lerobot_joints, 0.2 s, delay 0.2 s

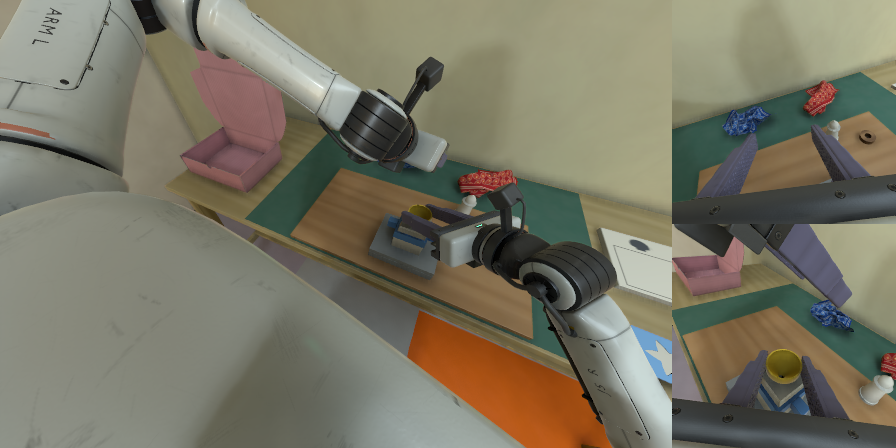R joints 37 19 -49 114 -141 61 7, 492 93 142, 47 71 -52, 84 -55 0, 49. L joints 122 39 -125 125 -139 63 102, 568 151 230, 83 -4 -56, -5 -100 0, 80. Torso joints 328. Base. Camera 130 45 510, 49 37 -79, 60 -80 0
{"right_j1.pos": 37.4, "right_j2.pos": 18.7, "right_j3.pos": -49.2, "right_j4.pos": 113.7, "right_j5.pos": -141.2, "right_j6.pos": 61.3, "right_j7.pos": 7.2, "right_grip.pos": 39, "left_j1.pos": 121.6, "left_j2.pos": 39.3, "left_j3.pos": -124.7, "left_j4.pos": 125.5, "left_j5.pos": -139.1, "left_j6.pos": 63.3, "left_j7.pos": 102.2, "left_grip.pos": 63, "t1.pos": 328.0, "forward.pos": 0.0, "left.pos": 0.0, "turn_left.pos": 0.0}

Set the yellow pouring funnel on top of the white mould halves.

{"right_j1.pos": 37.5, "right_j2.pos": 18.8, "right_j3.pos": -49.3, "right_j4.pos": 113.7, "right_j5.pos": -141.5, "right_j6.pos": 61.4, "right_j7.pos": 7.1, "right_grip.pos": 51, "left_j1.pos": 121.7, "left_j2.pos": 39.3, "left_j3.pos": -124.7, "left_j4.pos": 125.5, "left_j5.pos": -139.0, "left_j6.pos": 63.3, "left_j7.pos": 102.2, "left_grip.pos": 63, "t1.pos": 327.9, "forward.pos": 0.0, "left.pos": 0.0, "turn_left.pos": 0.0}
